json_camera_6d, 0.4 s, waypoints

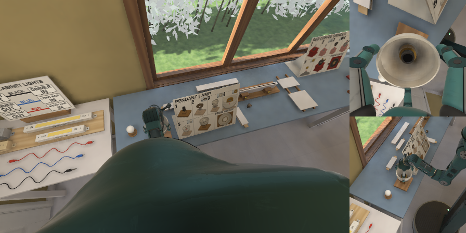R -103 46 813, 0 46 89, 11 88 -46, 135, tips 0 -76 153, 66 38 153, -66 38 153. Base. Camera 1710, 0 -46 -89
{"arm": {"position": [-0.103, 0.046, 0.813], "rotation": [0.994, -0.101, 0.048, 0.112, 0.881, -0.459], "gripper": 0.135, "thumb": [0.000, -0.076, 0.153], "index": [0.066, 0.038, 0.153], "middle": [-0.066, 0.038, 0.153]}, "base": [0.000, 0.000, 0.000]}

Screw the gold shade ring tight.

{"arm": {"position": [-0.103, 0.046, 0.813], "rotation": [0.994, -0.100, 0.048, 0.111, 0.881, -0.459], "gripper": 0.081, "thumb": [0.000, -0.051, 0.154], "index": [0.032, 0.019, 0.153], "middle": [-0.033, 0.019, 0.153]}, "base": [0.000, 0.000, 0.001]}
